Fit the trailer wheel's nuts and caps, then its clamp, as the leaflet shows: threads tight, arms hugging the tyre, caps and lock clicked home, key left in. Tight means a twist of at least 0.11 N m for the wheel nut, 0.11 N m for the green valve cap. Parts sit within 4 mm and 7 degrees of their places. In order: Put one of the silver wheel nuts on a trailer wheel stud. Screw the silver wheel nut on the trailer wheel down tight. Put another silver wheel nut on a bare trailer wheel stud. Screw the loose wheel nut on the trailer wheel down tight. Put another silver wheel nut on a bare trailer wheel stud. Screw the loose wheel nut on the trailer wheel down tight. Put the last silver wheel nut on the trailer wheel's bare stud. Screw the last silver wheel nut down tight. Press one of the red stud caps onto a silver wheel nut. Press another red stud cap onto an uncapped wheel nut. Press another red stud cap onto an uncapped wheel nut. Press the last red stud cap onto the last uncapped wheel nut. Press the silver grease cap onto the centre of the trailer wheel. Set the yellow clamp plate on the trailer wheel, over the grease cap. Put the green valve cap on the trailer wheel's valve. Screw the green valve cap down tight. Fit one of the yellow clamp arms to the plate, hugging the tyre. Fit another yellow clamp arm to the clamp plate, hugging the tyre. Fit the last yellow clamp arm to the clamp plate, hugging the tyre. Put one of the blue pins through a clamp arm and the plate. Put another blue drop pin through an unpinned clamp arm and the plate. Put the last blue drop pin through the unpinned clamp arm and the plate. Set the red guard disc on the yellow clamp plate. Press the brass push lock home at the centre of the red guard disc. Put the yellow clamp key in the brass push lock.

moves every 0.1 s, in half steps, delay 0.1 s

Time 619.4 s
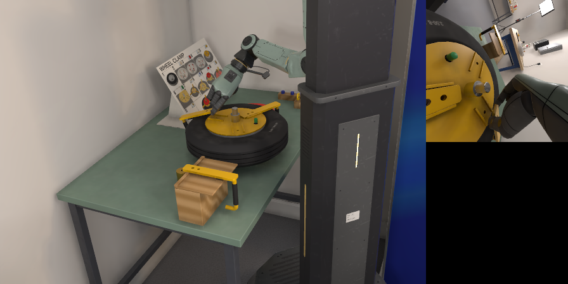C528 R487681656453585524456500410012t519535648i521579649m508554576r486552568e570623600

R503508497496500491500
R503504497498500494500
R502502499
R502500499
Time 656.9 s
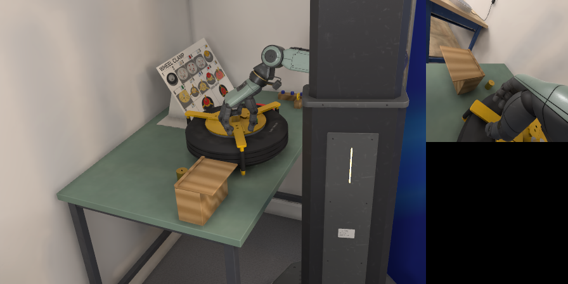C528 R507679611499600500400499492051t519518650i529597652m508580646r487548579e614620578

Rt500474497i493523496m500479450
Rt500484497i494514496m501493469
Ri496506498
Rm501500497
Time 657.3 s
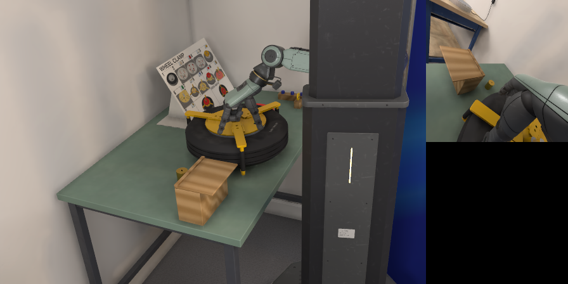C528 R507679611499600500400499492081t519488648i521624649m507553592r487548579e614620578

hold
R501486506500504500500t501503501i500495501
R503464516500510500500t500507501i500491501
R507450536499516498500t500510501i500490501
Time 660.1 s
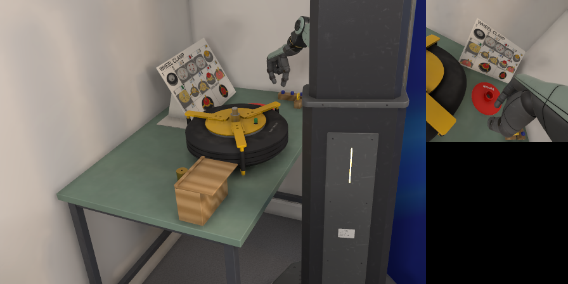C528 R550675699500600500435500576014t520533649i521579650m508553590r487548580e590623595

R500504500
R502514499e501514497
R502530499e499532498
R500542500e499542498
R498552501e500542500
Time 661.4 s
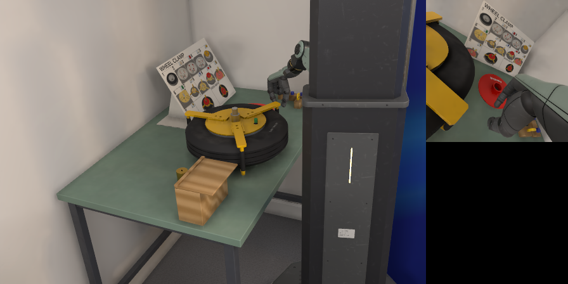C528 R550699699500600500436500577014t520533649i521579650m508553590r487548580e590646595

R500520500e500534500
hold
hold
hold
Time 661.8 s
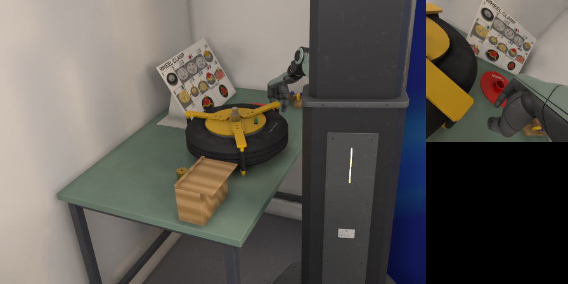C528 R550703699500600500436500577014t520533649i521579650m508553590r487548580e590651595

hold
hold
R512486519500504500500
R525474539500508500500
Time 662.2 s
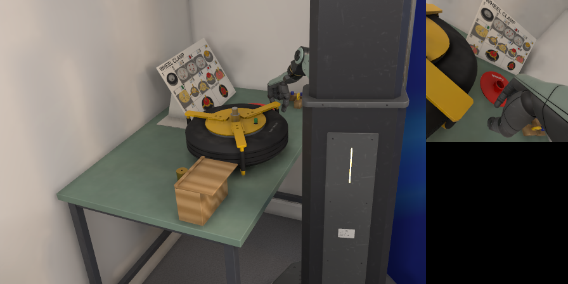C528 R551703699500600500436500577014t520533649i521579650m508553590r487548580e590651595

R539480562500510500500
R553494578500512500500
R558500586500514500500
R559500588499514498500
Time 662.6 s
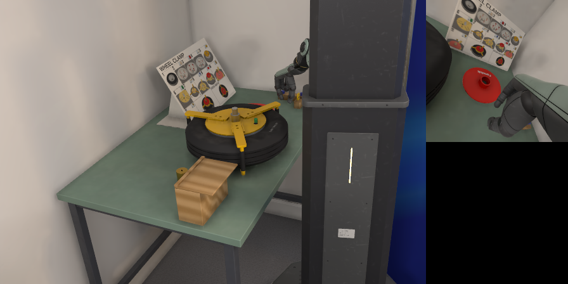C528 R560699714499600500443500582014t520533649i521579650m508553590r487548580e589650605

R557500589501514497500
R557500589502514499500
R557500589502514499500
R558500586502514499500
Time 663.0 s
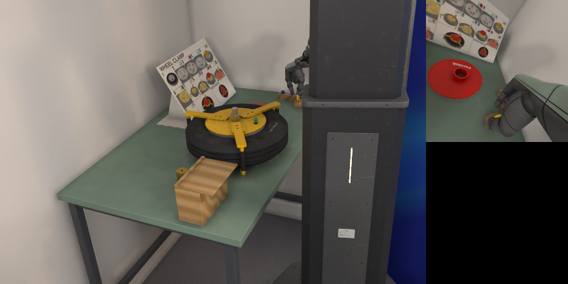C528 R573699734499600499452500588014t520533649i521579650m508553590r487548580e591646622

R554502581502514499500
R546508572502512499500
R532522549501510497500
R519532529503508497500
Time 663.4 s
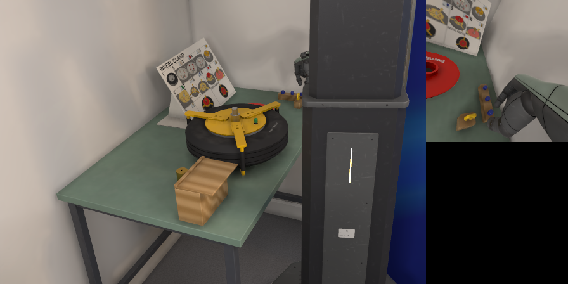C528 R584701751499600499460501592014t520533649i521579650m508553590r487548580e594639638

R507524512504504498500
hold
hold
hold
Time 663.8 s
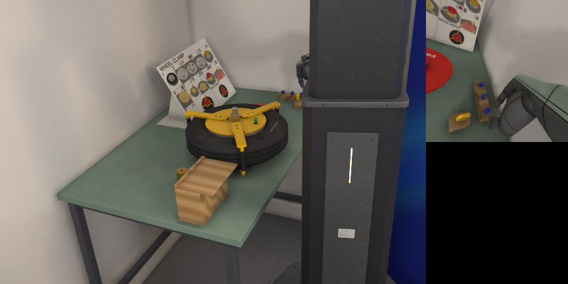C528 R586704753500600500463500593014t520533649i521579650m508553590r487548580e595637642

hold
hold
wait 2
R493510503
R488516507
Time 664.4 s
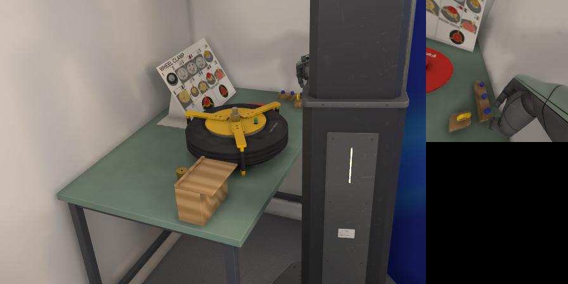C528 R586705753500600500463500593014t520533649i521579650m508553590r487548580e595637642

R484518509
R486518508
R492518506500500500500
R499518503t500502500i500499500
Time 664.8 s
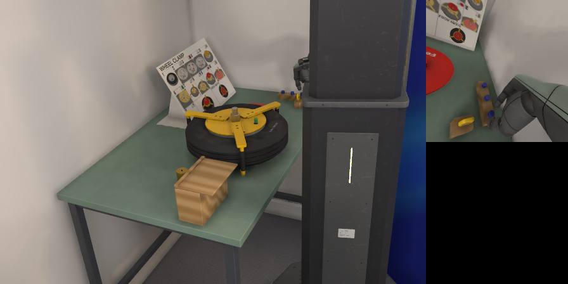C528 R582709755500600500463500593014t520533649i521579650m508553590r487548580e594635645

R502516499t500506500i500496500
R501512497
R500506500t499505500i500496500
Rt500505500i501496500
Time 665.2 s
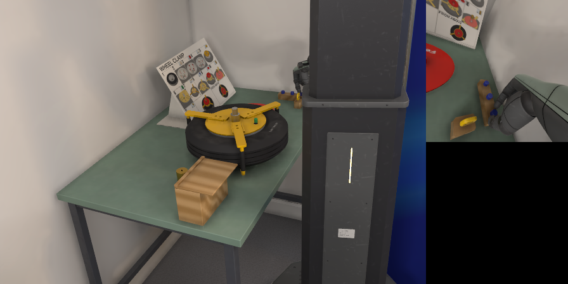C528 R583712755500600500463500593008t520537649i521576650m508553590r487548580e594635645

Rt500505500i501495500
Rt500501500i500495500
Ri500498500
Rt500506498i500496499m500500499r500500499
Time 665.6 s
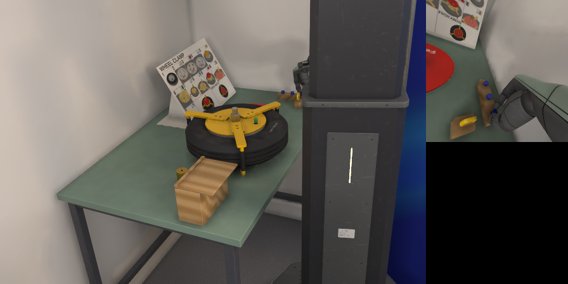C528 R583712755500600500463500593003t520540649i521572650m508553590r487548580e594634645

Rt501512496i501492497m500500496r500500496
Rt501515495i502489496
Ri502488496m500500496r500500496
R499502498i502487496m500500496r500500497
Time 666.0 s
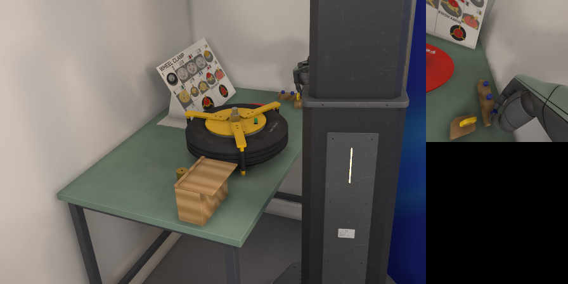C528 R583712755500600500463500593001t519542648i521571650m508553586r487549576e594634645

R499500498t501513496r500500497
Rm500500496r500501497
hold
Rt502513496m500500496r500501497
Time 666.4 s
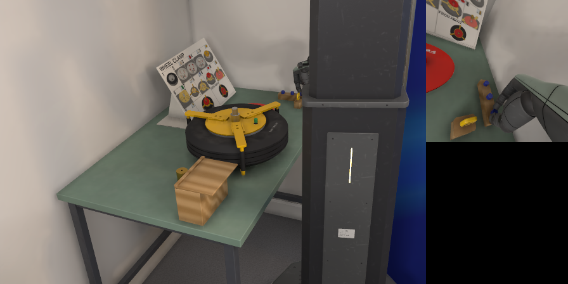C528 R582712755500600500463500593001t519542648i521571650m508553581r487549572e594635645

hold
Rm500500497r500501497
Rm500501497
Rt501510498i501490497m500501498
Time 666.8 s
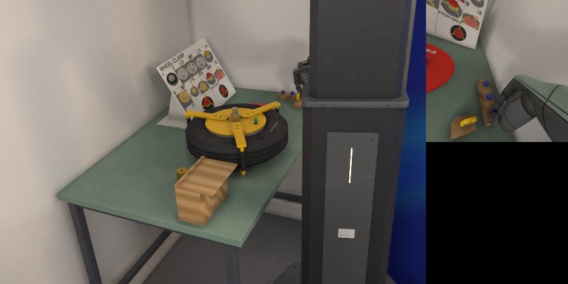C528 R582712755500600500463500593001t519542648i521571650m508553577r487550569e594635645

Rt500503499i500497499m500500501r500500501
Rt500500499i500501500
Rt500500499r500499501
Rt500499500i500501500
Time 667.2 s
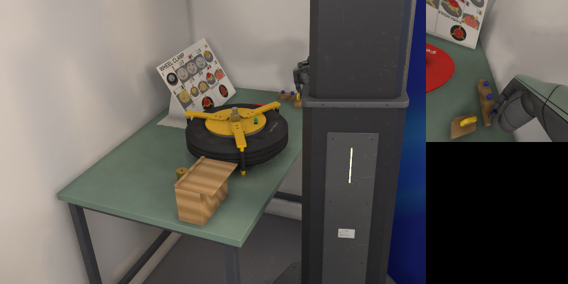C528 R582712755500600500463500593003t519541648i521572650m508554578r487550569e594635645

Ri500501500
Rt500498500i499503500
Ri499504500
hold
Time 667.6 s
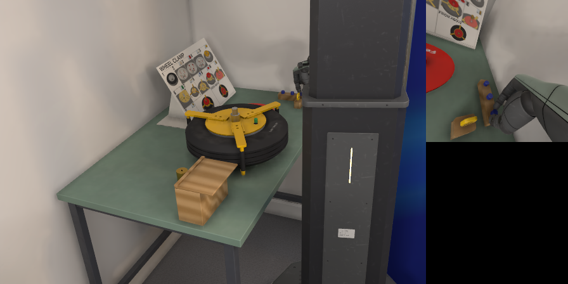C528 R582712755500600500463500593005t519539648i521574650m508554578r487550569e594635645

hold
Ri500502500
R501502502
R501504502t501501500i500500501m500499512r500499510
Rt501503501i500497501
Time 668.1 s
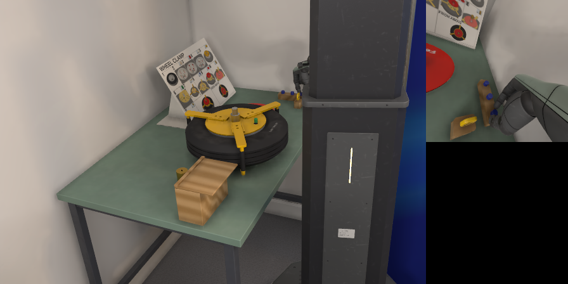C528 R582712755500600500463500593006t519538648i521575650m508553581r487549572e594634646

R502504499i500497500
Rt500501500i500494500
Rt500499500i501494500
Rt500502500i500499500
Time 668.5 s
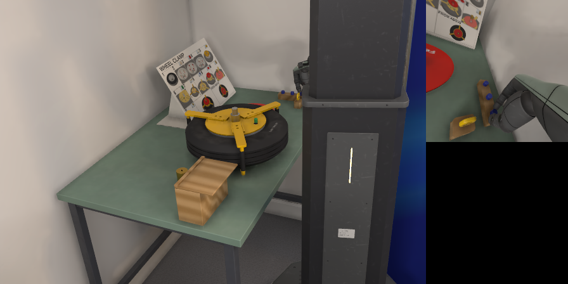C528 R583712755500600500463500593004t519539649i521571651m508553590r487549579e594634646

Rt501508498i501496498m500500499
Rt501513496i501492496m500499496r500500496
Rt501515496i502487496
Rt501513496i502487496m500500496
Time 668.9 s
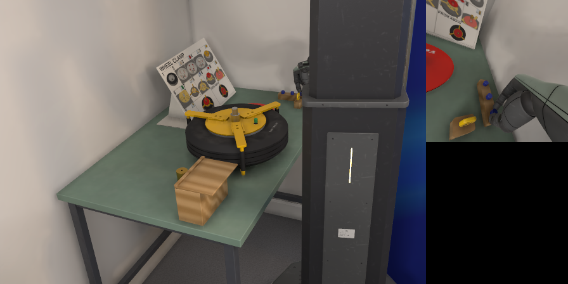C528 R583712755500600500463500593001t520542648i521571650m508552587r487549577e594634646

Rm500500496r500500497
Rm500500496r500500497
Rm500500496r500500497
Rm500500496r500501497
